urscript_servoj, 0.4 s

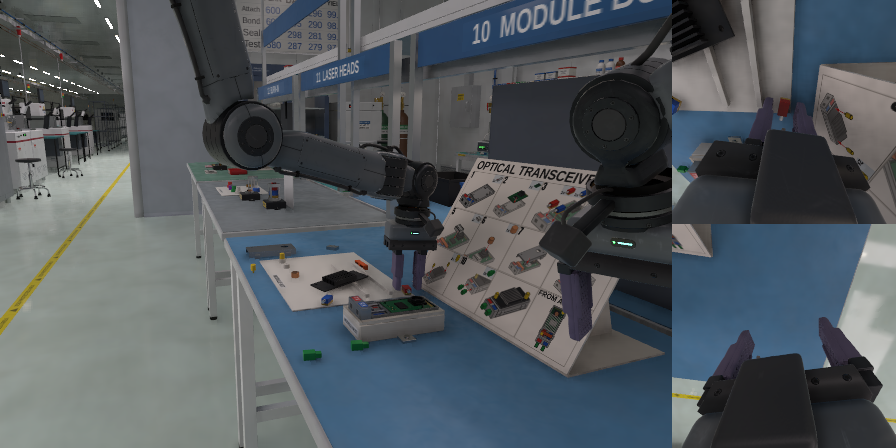R joints -28 35 -7 130 -62 -69 88, 258 -260 146, 26 -3 -97, 3 -100 4, 94. L joints 8 0 -3 73 3 -83 61, 464 238 22, -3 2 -100, 88 -47 -4, 31. Torso joints 611. Base. Camera -209 -427 341, 58 78 -21, 80 -60 0
servoj([-0.4912, 0.6121, -0.1149, 2.2651, -1.0881, -1.2127, 1.5381]) # right
rq_move(0) # right
servoj([0.1447, 0.0036, -0.0505, 1.2655, 0.0562, -1.4439, 1.0695]) # left
rq_move(171) # left
set_torso([0.611])
set_base([0.000, 0.000, 0.0000])

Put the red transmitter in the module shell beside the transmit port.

servoj([0.1460, 0.0036, -0.0500, 1.2634, 0.0561, -1.4430, 1.0692]) # left
rq_move(255) # left
set_base([0.000, 0.000, 0.0005])
